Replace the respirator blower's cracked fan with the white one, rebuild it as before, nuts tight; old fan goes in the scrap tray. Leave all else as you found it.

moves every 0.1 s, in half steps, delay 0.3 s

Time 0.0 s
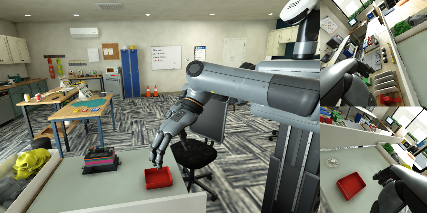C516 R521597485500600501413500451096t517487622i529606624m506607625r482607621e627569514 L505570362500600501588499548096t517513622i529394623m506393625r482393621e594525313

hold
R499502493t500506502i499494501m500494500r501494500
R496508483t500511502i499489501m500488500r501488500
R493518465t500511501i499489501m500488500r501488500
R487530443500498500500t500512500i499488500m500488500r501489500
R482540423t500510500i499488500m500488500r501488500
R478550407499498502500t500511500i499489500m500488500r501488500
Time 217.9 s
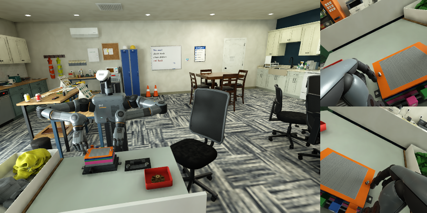C516 R368645499518597514503514401027t517517624i526576625m506544575r487540567e277592556 L418647509478598503476491597027t517484624i526423625m506456575r487460567e500601581

R504502502
R500502500i500500501 L499502502
R494500500 L506500502
R481492499500496500500 L520496504
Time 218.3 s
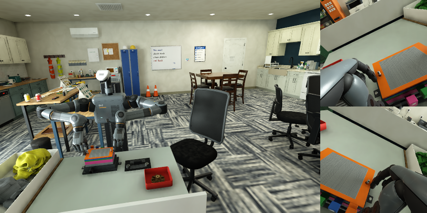C516 R368646499518597514503514401027t517517624i526577624m506544575r487540567e277593557 L418647509478598503476492597027t517484624i526424625m506456575r487460567e500601581

R467484495500490500500 L537486500499502497500
R465474496496474500500 L558480485496508488500
R467466495493458501500 L574482468496514479500
R472468490493448501500 L581492462496516479500e513472521
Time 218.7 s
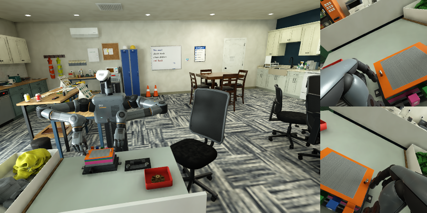C516 R366646498518597515504514401027t517517624i526577625m506544575r487540567e275592558 L420647509478597503477492597027t517484624i526423625m506456575r487460567e501600583

R478474485494444500500 L578506463495514481500
R485484483491442501500 L575530466496510483500
R491490481491440501500 L570552473498508488500
R494494478493440501500 L559560477499506493500
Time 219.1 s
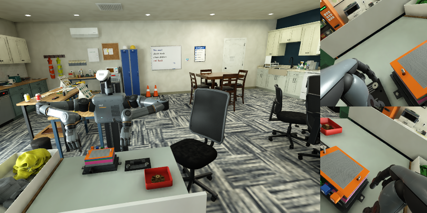C516 R359639497513598515532510406027t517517624i526577625m506544575r487540567e270586566 L435644503490599502485497599027t517484624i526423625m506456575r487460567e505595589

R495494476491440501500 L548562483
R494496478491440501500 L526552489
R493494480491440501500 L508536497498500499500
R491494479491442501500 L500518500
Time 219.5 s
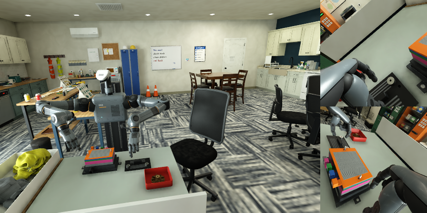C516 R356636493507599513569504428027t517517624i526577625m506544575r487540567e271585565 L451654497499600501492499600027t517484624i526423625m506456575r487460567e506597592

R491496479491442501500
R494494478491440501500 L499500502
R494494478491442501500e538510461
R494496482493454501500 Le499496497
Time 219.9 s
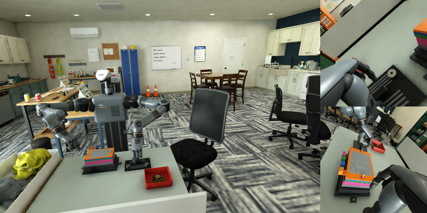C516 R355635488502600508594501465027t517517624i526577625m506544575r487540567e275589559 L454662495500600500492500600027t517484624i526423625m506456575r487460567e506600593

R496494488496468500500e524506478
R498496495497484501500
hold
hold
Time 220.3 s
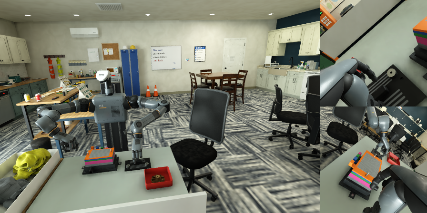C516 R353634483500600501600500508027t517517624i526577625m506544575r487540567e283592550 L454662495500600500492500600027t517484624i526423625m506456575r487460567e506600593

R500500500500500500500 L500500500
hold
hold
Lt500503501i500496501m500500504r500500501
Lt500512501i501488502m500498519r500502513
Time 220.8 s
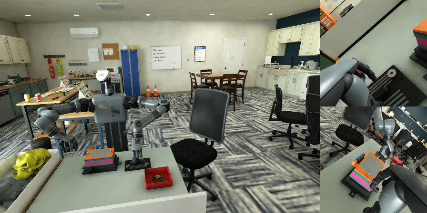C516 R353634482500600500599500513027t517517624i526577625m506544575r487540567e284592550 L454662495500600500492500600027t517484624i526423625m506456575r487460567e506601593

Lt500517501i502477500m500471543r500490538
Lt500523498i502477498m500445544r497454553
Li501485498m500447529r495436541
Lt500512497i501493498m500466508r495445517
Li500497499m500486500r498476501
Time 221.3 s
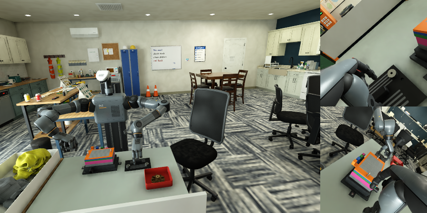C516 R353634482500600500599500513027t517517624i526577625m506544575r487540567e284592550 L454662495500600500492500600045t517494625i527411627m506453596r487462582e506601593

Lm500490499r499489498
hold
hold
Rt500497500i500504500m500500503 Lr500498499
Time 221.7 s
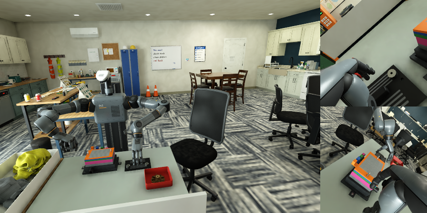C516 R353634482500600500599500513027t517517624i526577625m506544575r487540567e284592550 L454662495500600500492500600096t517511622i529397624m506400625r483399622e506601593

Rt500490501i501513501m500504519r500499511 Lt500501500
Rt500480501i502519501m500524541r500508535
Rt500477499i502524498m500547544r497541552
Rt501484498i502517497m500559530r496559543
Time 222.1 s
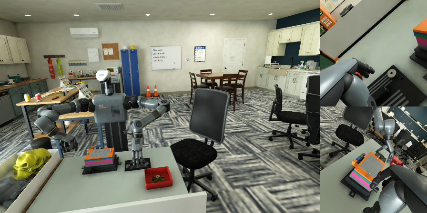C516 R353634482500600500599500513029t517515624i526578625m506543577r487540567e284592550 L454662495500600500492500600096t517512622i529394624m506393624r482393621e506601593

Rt500489497i501510497r496553520
Rm500518502
Rm500507499r499513498
Rr499508499
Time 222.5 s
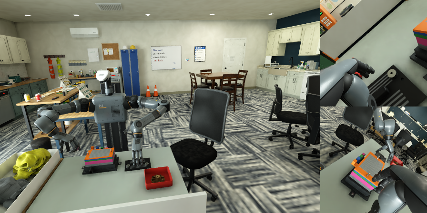C516 R353634482500600500599500513090t517493623i529604624m506594625r484584623e284592550 L454662495500600500492500600096t517513622i529394624m506393624r482393621e506601593

Rt500499500r499507499
hold
hold
hold
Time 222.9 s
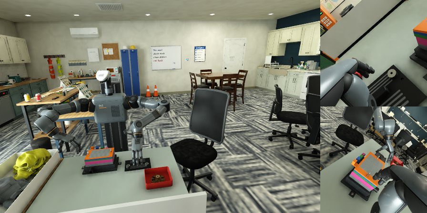C516 R353634482500600500599500513096t517488622i529606623m506606625r482605621e284592550 L454662495500600500492500600096t517513622i529394624m506393624r482393621e506601593

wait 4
Rt500502501i499493502m500498500r500498500 L500502500t500492502i500502501m500503500r500503500
Rt500507502i499487502m500492500r501492500 L500504500t500486502i499507501m500509500r501508500
Rt500511502i498484501m500488500r501488500 L500506500t500483501i499511501m500513500r501512500
Rt500510501i499489500m500488500r501488500 Lt500487500i499512500m500513500r501512500
Rt500512500i499490499m500488500r501488500 L501504503t500489500i499511500m500513500r501512500e499494497
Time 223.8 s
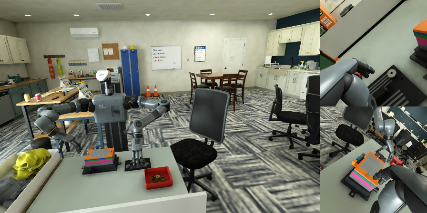C516 R353634482500600500599500513096t517488622i529605624m506607625r482607621e284592550 L454663495500600500492500600096t517512622i529395624m506393624r482394621e506601593

Rt500510500i499489500m500488500r501488500 L501506503t500488500i499512500m500512500r501512500
Rt500510500i499488500m500488500r501488500 L500504500500498500500t500492500i499512500m500512500r501512500
Rt500511500i499489500m500488500r501488500 L500506500t500494500i499512500m500512500r501512500
Rt500510500i500495500m500489500r501489500 L500504500t500497500i500505500m500505500r500505500
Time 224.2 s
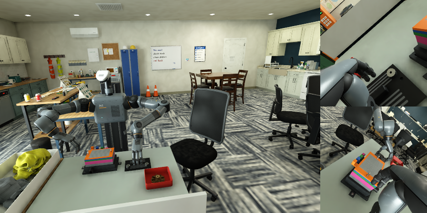C516 R353634482500600500599500513074t517500624i527588625m506593625r483593621e284592550 L454664496500600500492500600069t517494623i528409625m506409624r483408621e506601593

Rt500510500i500497500m500495500r500495500 L500504500i500505500m500505500r500505500
R499500502t500498500m500499500r500496500 L500504500t500497500r500503500
Rt501512498i499491498m500496499 L500506500t500497500
R500500500t500501500i500499500m500498500 L499508502t501487498i499508499m500503499
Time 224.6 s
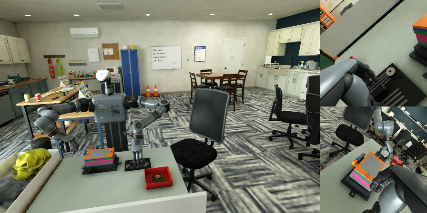C516 R353634482500600500599500513047t517513624i526575625m506578625r485578621e284592550 L454665496500600500491500600046t517485624i526422625m506423624r485422621e506601592

Rt500511498i500495499m500497499 L499510502t500499500i500501500m500501500
Rt499499501i500504501m500500501 L500510500t501488498i499507499m500504500
Rt500499500 L500510500t499505501i500497501m500499501
L500508500i500497500
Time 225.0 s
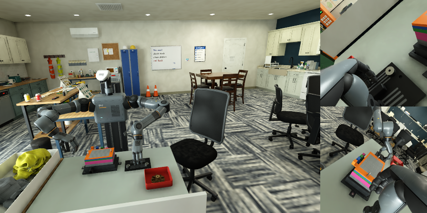C516 R353634482500600500599500513034t517521623i526569624m506574624r485574621e284592550 L454666496500600500491500600039t517481623i526426625m506425624r485424621e506602592

hold
Lt500504500
hold
Lt500502500
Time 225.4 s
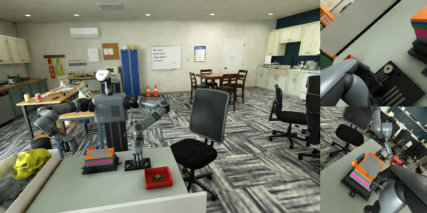C516 R353634482500600500599500513036t517520624i526573625m506574625r485574621e284592550 L454668496500600500491500600035t517478623i526427625m506426625r485425621e506603592

hold
Lt500496500i500504500m500505500r500505500
hold
Lt500495500i500504500m500505500r500505500
L500500500t500496500i500504500m500506500r500505500
Lt500496500i500504500m500505500r500505500
